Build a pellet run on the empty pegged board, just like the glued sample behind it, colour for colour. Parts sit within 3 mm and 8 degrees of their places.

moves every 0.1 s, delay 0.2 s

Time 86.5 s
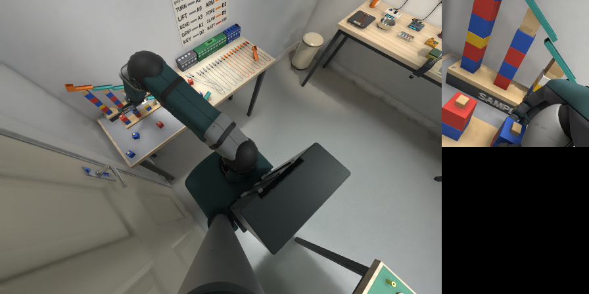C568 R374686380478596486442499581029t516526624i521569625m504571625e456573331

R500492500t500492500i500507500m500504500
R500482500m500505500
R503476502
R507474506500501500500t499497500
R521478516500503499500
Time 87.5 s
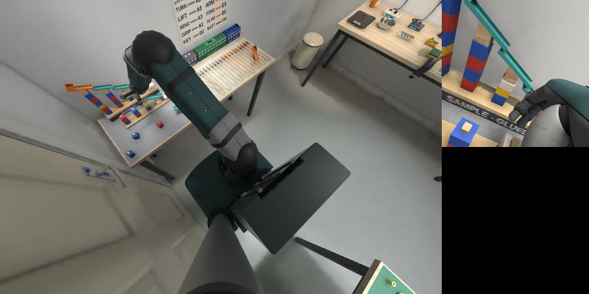C568 R388672391478597489448498585045t515517624i521577625m504577625e466562332

R549502542501506496500
R549502543501506496500
R548503544502505496500
R547504544502505496500
R547506544501506496500
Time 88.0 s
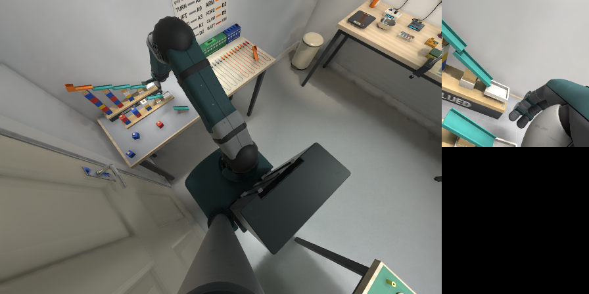C568 R416673415484599494459499591045t515517624i521577625m504577625e478561343

R546507545501506496500
R545510545501506497500
R545513544501507498500
R536517535500506499500
R525519523500504499500
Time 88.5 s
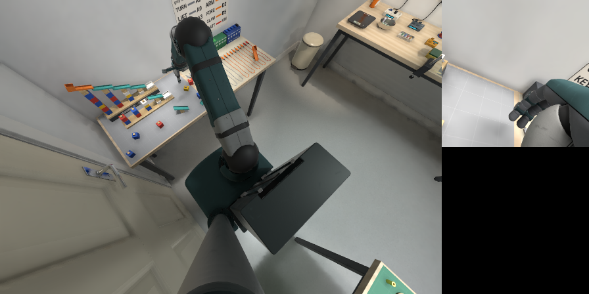C568 R441677439490600497470500595045t515517624i521577625m504577625e488570355

R513514512501502500500
R505505505
hold
R501500500500500500500
Rt500503500i500497500m500497500
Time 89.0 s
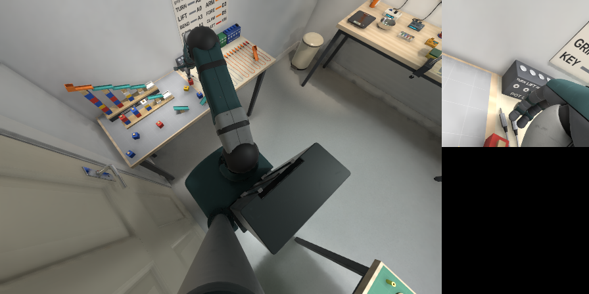C568 R450684448491600498475500597045t515517624i521577625m504577625e490576359

R501507500t500504500i500498500m500499500
R502516500t500502500m500498500
R502521500t500505500i500497500
R501520500t500500501i500498500m500498500
R501517500t500503500i500496500m500496500
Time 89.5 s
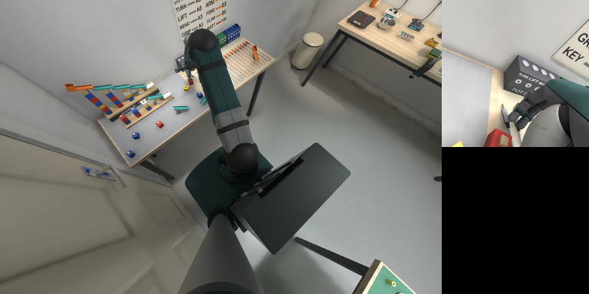C568 R450689448491600498475500597040t515520624i521575625m504575625e489579360

R501514500500501501500t500500501i500499500m500500501
R501508501499506505500t501508499i500495500m500498500
R502503500498512509500t500501500i500499500m500499500
R502501500499514510500t500509498i500494499m500496499
R502501500499512510500t499501500i500497500m500497500
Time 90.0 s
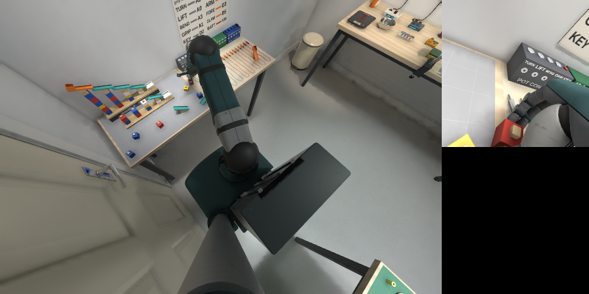C568 R451696448484599497485500599031t516525624i521570625m504573625e489583362

R501501500499508506500t500503500i500496500m500496500
Ri500499500m500499500
Rt501511497i500495498m500498499
Rt502519495i500490497m500496498
hold
